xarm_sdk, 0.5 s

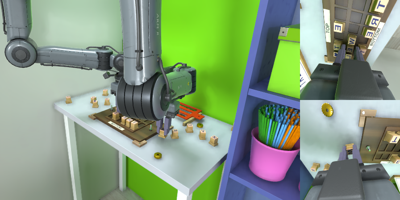R 290 -158 42, 0 0 -100, -17 99 0, 19. L 300 66 53, 0 0 -100, -100 5 0, 30. Base. Camera -340 -587 495, 72 57 -40, 63 -77 4
right.set_servo_cartesian([289.5, -158.1, 42.4, 179.8, 0.1, -170.1])
right.set_gripper_position(171)
left.set_servo_cartesian([300.2, 66.3, 52.5, 179.9, 0.2, -93.0])
left.set_gripper_position(271)
base.move(0.0, 0.0, 0.0)

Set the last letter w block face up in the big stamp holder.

right.set_servo_cartesian([299.1, -128.8, 86.6, 180.0, 0.1, -191.6])
right.set_gripper_position(0)
left.set_servo_cartesian([303.9, 116.6, 70.9, 179.9, 0.2, -69.1])
left.set_gripper_position(361)
base.move(-0.1, 0.0, 0.0)
